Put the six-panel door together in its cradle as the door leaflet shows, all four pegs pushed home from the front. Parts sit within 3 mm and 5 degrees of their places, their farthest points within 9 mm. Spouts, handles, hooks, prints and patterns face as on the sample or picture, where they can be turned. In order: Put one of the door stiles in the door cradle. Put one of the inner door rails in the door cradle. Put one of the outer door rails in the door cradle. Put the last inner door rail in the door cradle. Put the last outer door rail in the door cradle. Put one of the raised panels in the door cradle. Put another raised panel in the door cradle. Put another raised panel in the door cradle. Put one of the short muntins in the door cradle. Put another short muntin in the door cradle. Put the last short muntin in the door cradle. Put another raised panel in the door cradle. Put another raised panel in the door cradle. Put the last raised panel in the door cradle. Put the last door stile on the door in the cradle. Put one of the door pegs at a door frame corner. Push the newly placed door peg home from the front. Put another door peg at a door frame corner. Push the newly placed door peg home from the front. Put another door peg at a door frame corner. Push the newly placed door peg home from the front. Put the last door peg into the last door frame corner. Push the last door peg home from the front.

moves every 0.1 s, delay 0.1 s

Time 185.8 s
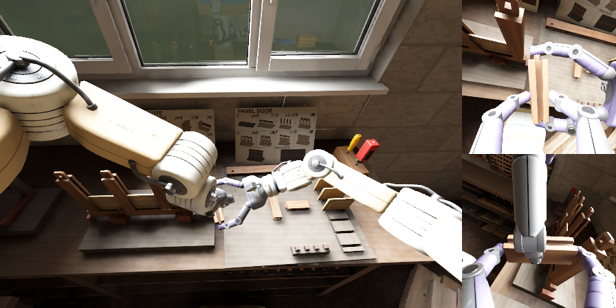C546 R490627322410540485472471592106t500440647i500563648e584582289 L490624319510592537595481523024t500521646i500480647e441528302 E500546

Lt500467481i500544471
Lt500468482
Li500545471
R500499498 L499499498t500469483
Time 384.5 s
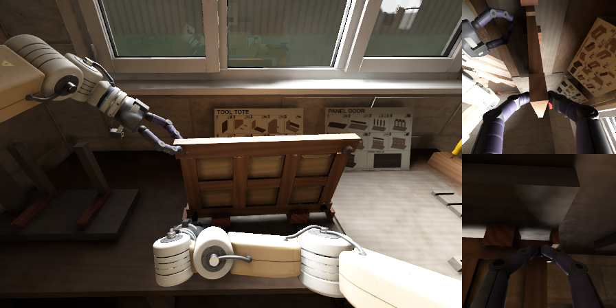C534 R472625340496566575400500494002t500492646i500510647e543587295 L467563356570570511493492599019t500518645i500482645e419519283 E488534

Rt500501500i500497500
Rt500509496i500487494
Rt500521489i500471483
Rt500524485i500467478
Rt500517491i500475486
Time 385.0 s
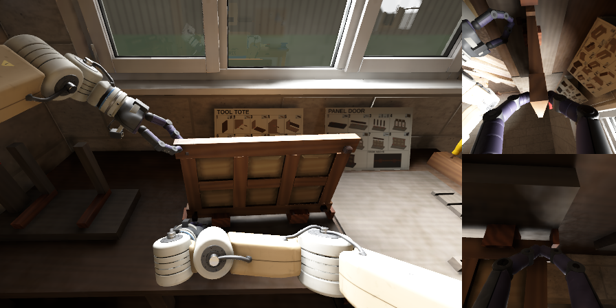C534 R472625340496566575400500494000t500496646i500507646e543587295 L467563356570570511493492599019t500518645i500482645e419519283 E488534

Rt500509495i500485493
R501499503t500501499i500495498
R501500506t500500498i500497498
R501500508t500501498
R501500508i500497498
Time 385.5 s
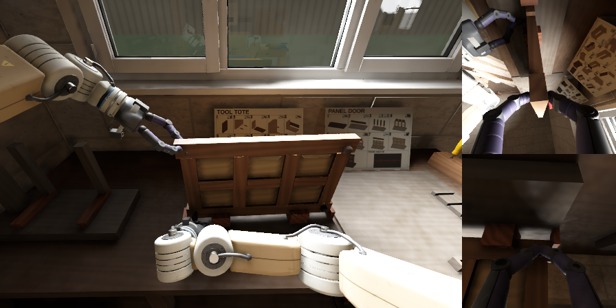C534 R472626342496566575400500494000t500494645i500507646e543586295 L467563356570570511493492599019t500518645i500482645e419519283 E488534

R501499510i500498499
R502500513t500506498i500494498
R503500515500501500500
R504501515t500507498i500493499
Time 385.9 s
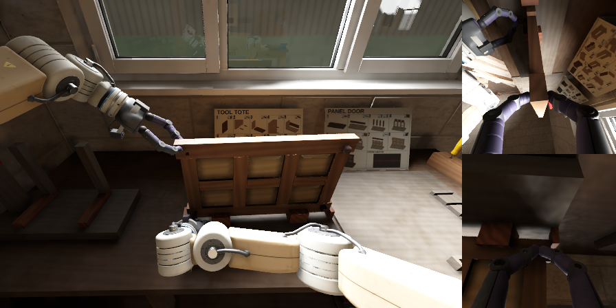C534 R472626344495566575400500493000t500493645i500506644e542586297 L467563356570570511493492599019t500518645i500482645e419520284 E488534

R504501515t500508497i500492498
R505501516t500509497i500491498
Rt500510496i500489497
Rt500511496i500488497
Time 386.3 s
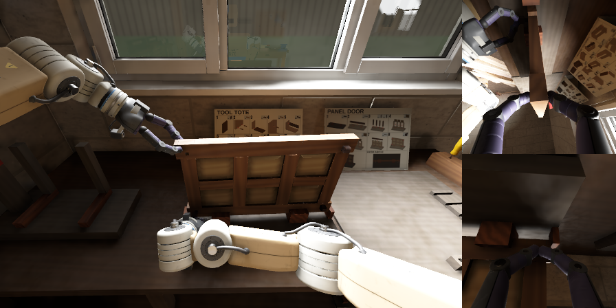C534 R472626346495567574400500493000t500493646i500506644e542586297 L467563357570570511493491599019t500518645i500482645e419520285 E488534

Rt500513495i500486496
Ri500485495
Rt500514494i500484494
R504501512t500515493i500482493
R504501513t500516492i500481492
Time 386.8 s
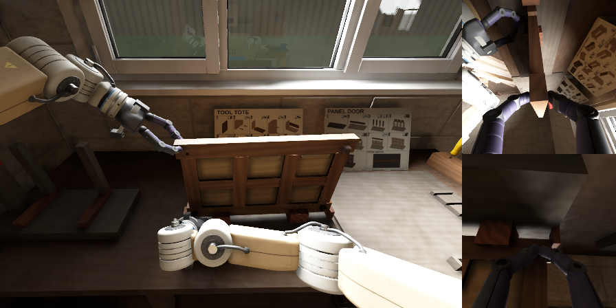C534 R472626346495567575400500493000t500494646i500506644e542586297 L467563356570570511493491599019t500518645i500482645e419520285 E488534

R503501514i500480491
R503501515t500517491i500479490
R503501515
Rt500519490i500479489
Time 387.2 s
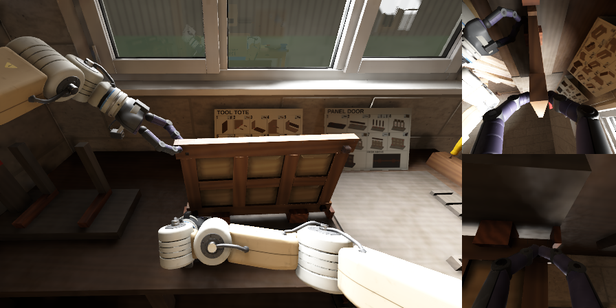C534 R472626347495567575400501493000t500494646i500505644e542585297 L467563356570570511493491599019t500518645i500482645e419520285 E488534

R502499509t500520490i500478489
Rt500521489i500477488
Rt500521488i500476487
Rt500522488i500475487
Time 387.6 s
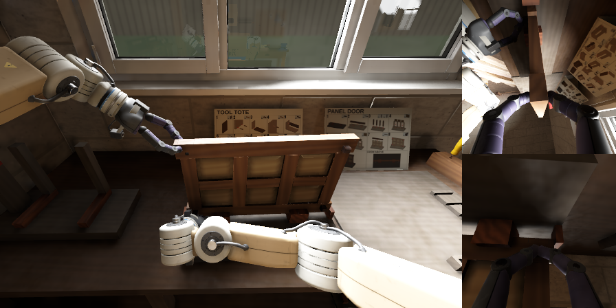C534 R472626348496567575400501494000t500494646i500504644e542585297 L467563356570570511493491599019t500518645i500482645e419520285 E488534

R502500508 Lt500481492i500526489
R502500505t500513492i500485492 L501503500t500493498i500509498
R502499501t500497498i500504500 L501501500t500501500i500499500
R501499497500500500500t500484500i500518503 L501500500t500503500i500497500
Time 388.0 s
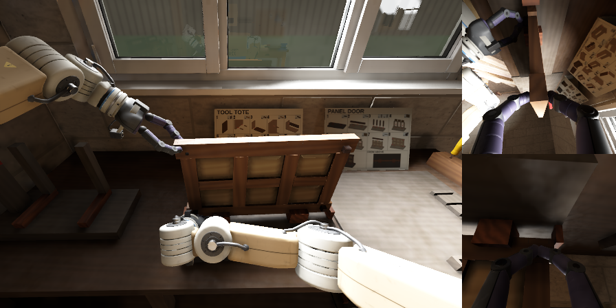C534 R472626348496566575400500494000t500493646i500504644e542585297 L467563356570570511493492599020t500518645i500482646e419520284 E488534

R501499493t500484500i500519503 L502498499t500505500i500496500
R501498488i500520504 Lt500514500i500487500
R502498483i500509501 Li500485500
R502498477i500503500 Lt500508500i500491500
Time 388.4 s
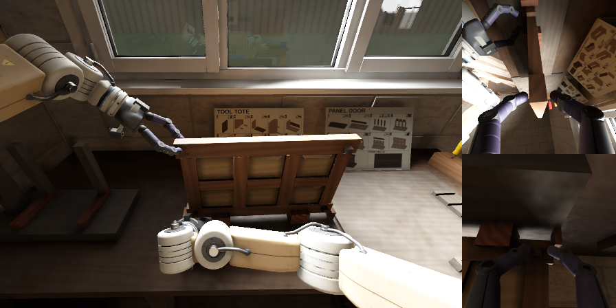C535 R473626344496567575400500494029t500477646i500523647e543586295 L467563356570570511493492599039t500528646i500472646e419519282 E488534

R503498473i500499500 L500497497i500497500
R503499477i500499500 L496494497
R502500484 L492489495
R501499492 L486482492
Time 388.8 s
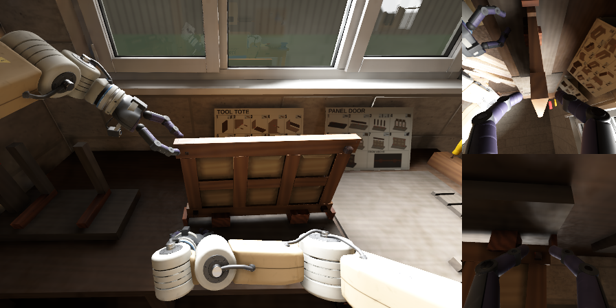C535 R473626334495566575400500494030t500477646i500523646e543588294 L466562355570570511493492599050t500533646i500466646e419518282 E488534

L483478486
L489479474
L498481462
L502482455
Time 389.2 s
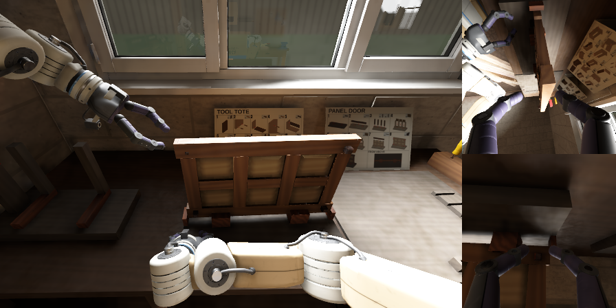C535 R473626333496566575400500494030t500477646i500523646e543589293 L460553347570570511492492599050t500533646i500466646e410511277 E488534

L503483456
L503488467
L503492479
L503496490
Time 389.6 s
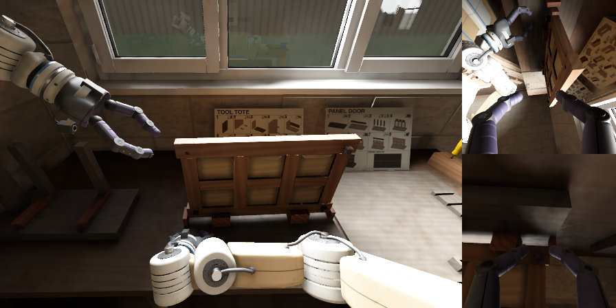C534 R473626333496566575400500494030t500477646i500523646e544589294 L461547332570570512492491599050t500533646i500466646e395506266 E488534

hold
hold
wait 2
L502499499
L504499500
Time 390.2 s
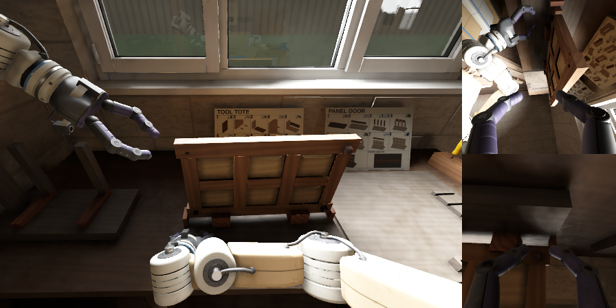C535 R473626333496566575400500494030t500477646i500523646e543589294 L461547330570570511493492599050t500533646i500466646e394505265 E488534

hold
hold
hold
B499498497
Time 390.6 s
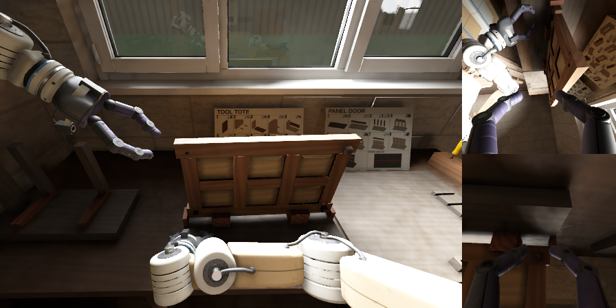C535 R473626333496566575400500494030t500477646i500523646e543589293 L461547331570570511493492599050t500533646i500466646e394505265 E488534

B496491484
B490481467
B487475456
B487475455
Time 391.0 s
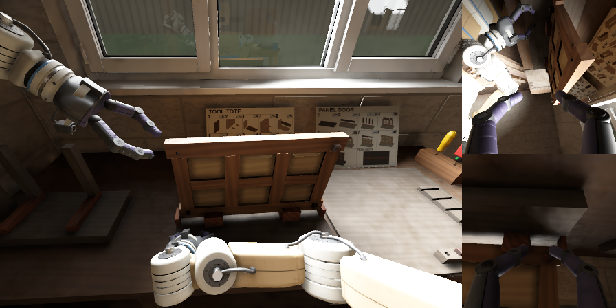C535 R475626333496567575400501494030t500477646i500523646e546589293 L462547331571570511493492599050t500533646i500466646e397505265 E488534

B490481465
B495490483
hold
hold
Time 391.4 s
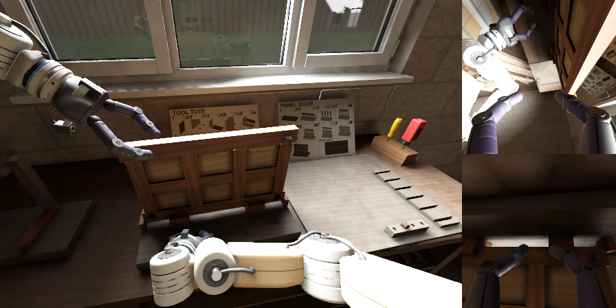C534 R472626333495566575400500494030t500477646i500523646e541589294 L461547331570571511493492599050t500533646i500466646e392505265 E488534

hold
hold
hold
hold
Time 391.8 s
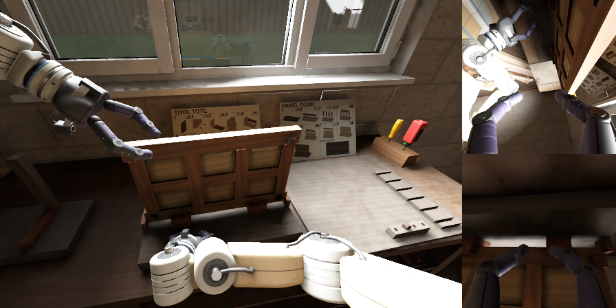C535 R473626333496566575400501494030t500477646i500523646e544589293 L461547331570570511493492599050t500533646i500466646e395505265 E488534

hold
R507499500 L496499501t500502500
R517499501 L490500504500499500500
R531500502500499500500 L481501508500497500500
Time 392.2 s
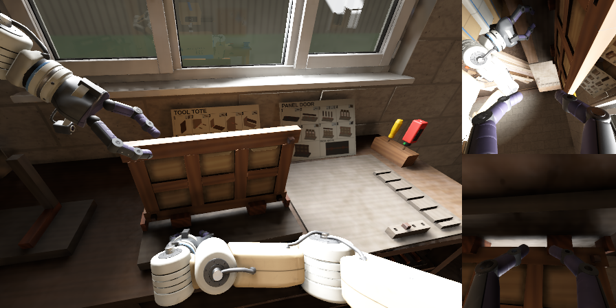C535 R474626333496566575400500494030t500477646i500523646e545589294 L461547331570570511493492599050t500533646i500466646e394505265 E488534

R544500503 L471501513500496500500
R555501504499499501500 L461502518501495501500
R562501505499499501500 L455503521501495501500
R564501505500499500500 L454503521500495500500
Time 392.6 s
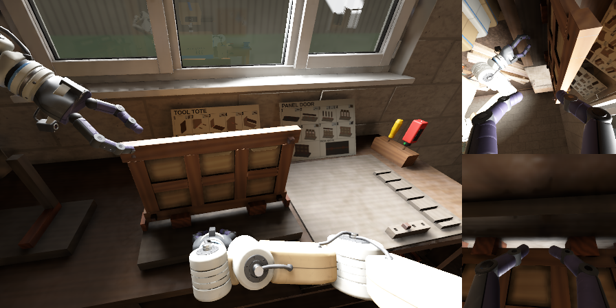C535 R492627335494567574400500492030t500477646i500523646e563593296 L448548337570570515487492599052t500535646i500466646e394506265 E488534

R563501505500499500500 L458503519500495500500
R564502505500499500500 L465506516501495501500
R563502505500499500500 L476510510
R565501505499498500500 L487512505500498501500
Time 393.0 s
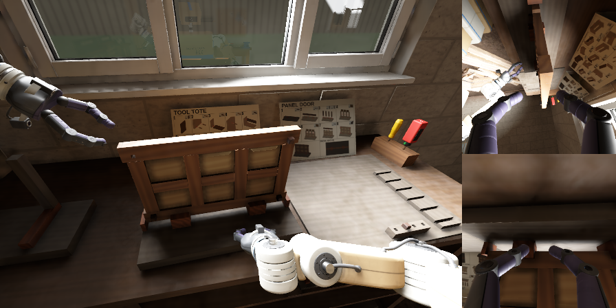C535 R516628337492568573401499490030t500477646i500523646e591593291 L430550346569570519481492598052t500535646i500466646e397509269 E488534

R562501505 L497511501
R549501503500499500500e536501457 L501506498
R534499503e514515454
R530498503501500500500e499525449
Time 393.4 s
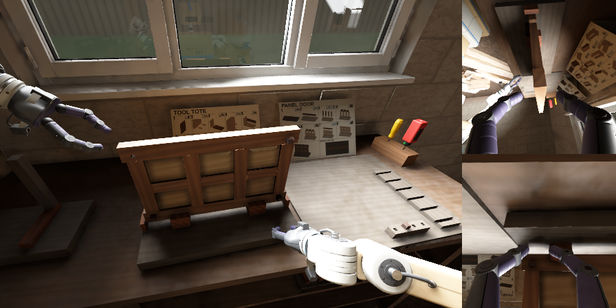C535 R544629339489568572401498487030t500477646i500523646e614591274 L425555348567571521479491597052t500535646i500466646e396511271 E488534

R531499503501500500500e494522458
R543500504500500500500e507503473
R557500505e527479482
R563500503499500500500e538464483
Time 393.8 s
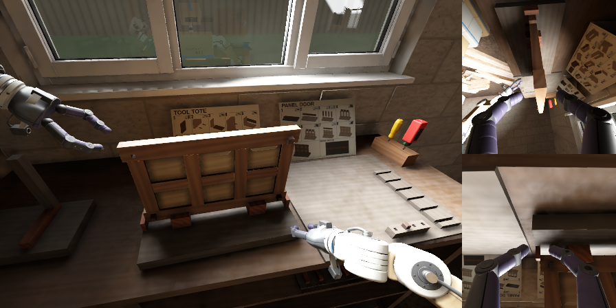C534 R559629341488568572401498486030t500477646i500523646e616597256 L425555348567571521479491597052t500535646i500466646e397511271 E488534

R563499502499499500500e536460482
R564497502e529461481
R562496501500499499500e521468481
R562494500499499499500e514475482
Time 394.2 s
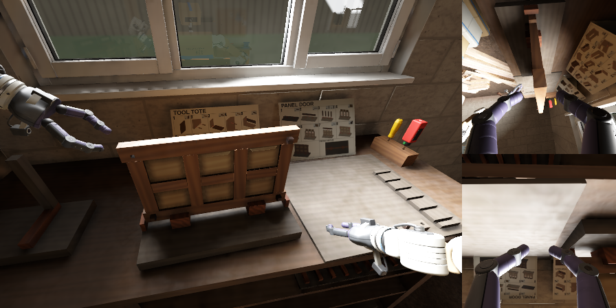C534 R587630343487569571401497484030t500477646i500523646e631580247 L425555348567571521479491597052t500535646i500466646e396512271 E488534

R563493499499499499500
R562492498
R561491497499499498500
R560491496e504491499
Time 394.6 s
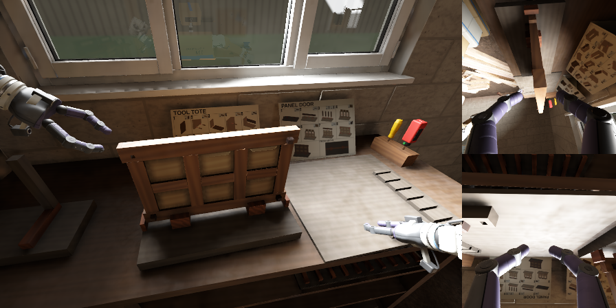C534 R614628343486570570402498482030t500477646i500523646e636571240 L425555348567571521479491597052t500535646i500466646e396512271 E488534

R559491496499500499500
R550495496499500499500
R538499497
R524504498
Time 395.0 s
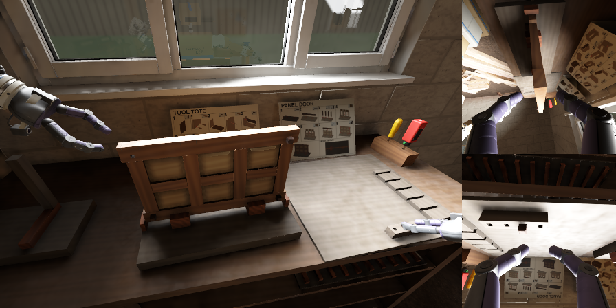C534 R639625341485572568402499481030t500477646i500523646e637566240 L425555348567571521479491597052t500535646i500466646e396512271 E488534

R510510498
R502508499500500499500
R499503499
hold
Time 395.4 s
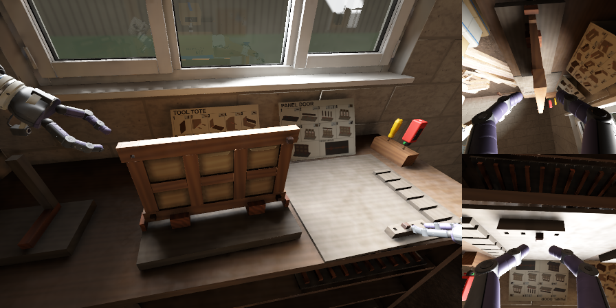C534 R646629341486572568402499480030t500477646i500523646e638566242 L425555348567571521479491597052t500535646i500466646e396512271 E488534

hold
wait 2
R499498498 L499499498
R498497498 L498499498
hold
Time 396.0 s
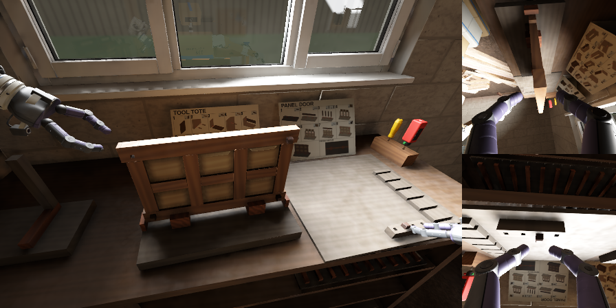C534 R646629341486572568402500480030t500477646i500523646e638566242 L425555348567571521479491597052t500535646i500466646e396512271 E488534

hold
R498502503 L502503499500500499500t500498500i500502500
R498507508 L507507501t500489500i500512500
R497512512 L513512504499501499500t500488500
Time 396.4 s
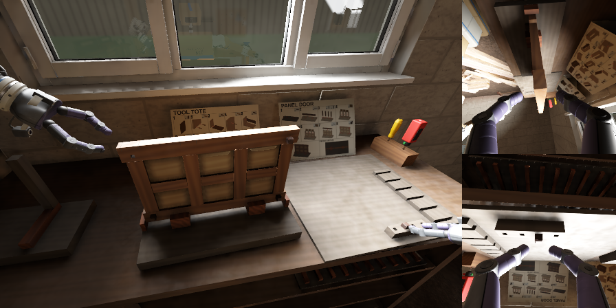C534 R645630343486572568402500480030t500477646i500523646e638566243 L425556349568570521479492597050t500534646i500467646e396512272 E488534

R496514513 L517516505t500489500i500512500
R497511511 L514514504t500498499i500504499
R497507507 L509509500t500487496i500519493
R498502503 L504503498t500496500i500499500
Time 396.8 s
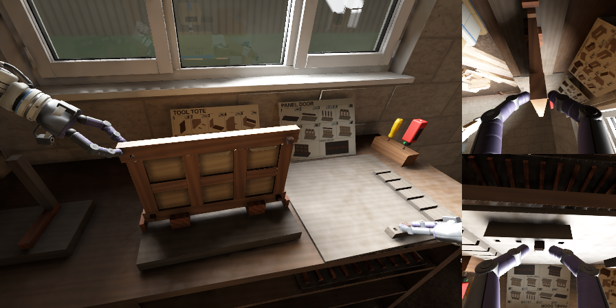C535 R644636348486572568402499480030t500477646i500523646e637567249 L432562351568570519480493598026t500522645i500479646e397516274 E488534

R499499500 Lt500501501i500500501
Lt500489496i500518493
L500499499t500476488i500537480
L499499499t500470484i500542473
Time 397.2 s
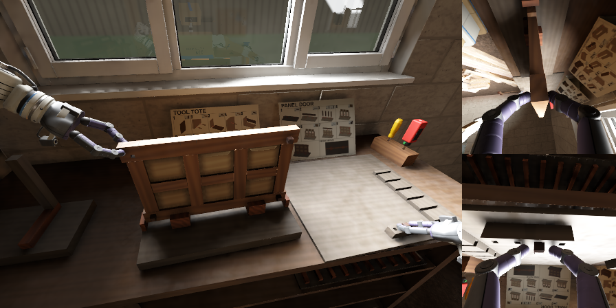C534 R644637349486572568402500480030t500477646i500523646e637567251 L432563351568570520479493598022t500520645i500482645e397516274 E488534

L499499499i500541474
Lt500470484i500542474
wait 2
Rt500504500i500495500
hold
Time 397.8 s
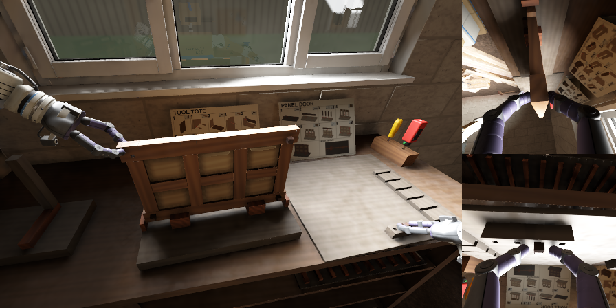C535 R644637349486572568402500480030t500477646i500523646e637567251 L432563352569570520480493598019t500519644i500483645e398516275 E488534

Rt500504500i500495500
Rt500504500i500495500
Rt500504500i500495500
Rt500504500i500495500
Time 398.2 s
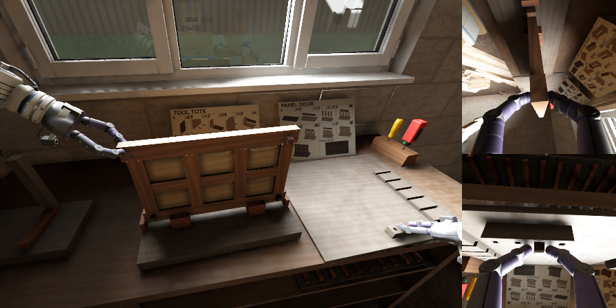C535 R644637349486572568402500480019t500482646i500517647e637567251 L432563352569570520480493598019t500519644i500483645e398516275 E488534

Rt500504500i500495500
Rt500504500i500498500
Rt500505498i500490496
Rt500517491i500473485
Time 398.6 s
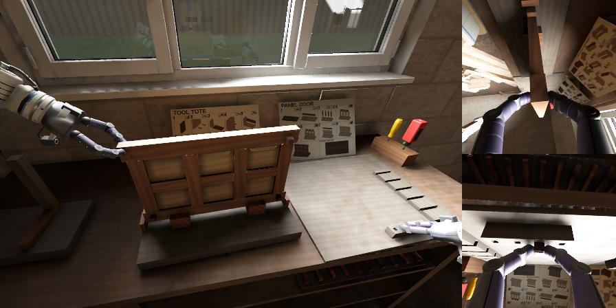C534 R644637349486572568402500480013t500485646i500515647e637567251 L432563352569570520480493598019t500519644i500483645e398516275 E488534

Rt500527484i500460473
Rt500521489i500468482
Rt500514494i500477489
Rt500512495i500479490
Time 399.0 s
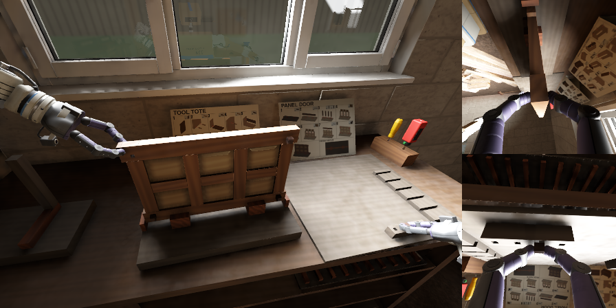C535 R644637349486572568402500480010t500487645i500513646e637567251 L432563352569570520480493598019t500519644i500483645e398516275 E488534

hold
hold
hold
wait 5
R499491498
